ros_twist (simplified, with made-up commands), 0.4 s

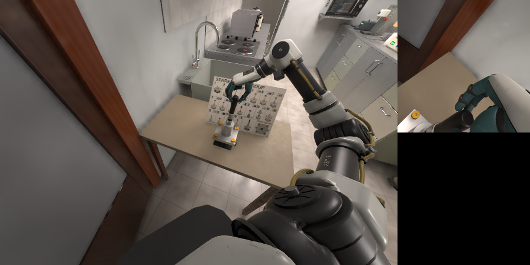R 451 -440 312, 6 4 -100, 64 76 7, 26, tips 14 25 124, 24 65 126, 7 68 126, -10 43 56, -22 42 51. Base. Head -29 46. Camera 88 -45 657, 57 -33 -75, -48 -88 2

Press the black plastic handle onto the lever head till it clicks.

twist: {linear: {x: -0.052, y: 0.065, z: 0.165}, angular: {x: 0.00, y: 0.00, z: 0.00}}
gripper: {position: 0.066}
thumb: {thumb_x: 0.001, thumb_y: -0.045, thumb_z: 0.002}
index: {index_x: 0.000, index_y: 0.053, index_z: -0.001}
middle: {middle_x: -0.001, middle_y: 0.044, middle_z: -0.001}
ring: {ring_x: 0.000, ring_y: -0.005, ring_z: 0.013}
little: {little_x: -0.001, little_y: -0.004, little_z: 0.011}
cmd_vel: {linear: {x: 0.000, y: 0.000}, angular: {z: 0.000}}
head: {pan: 0.00, tilt: 0.00}
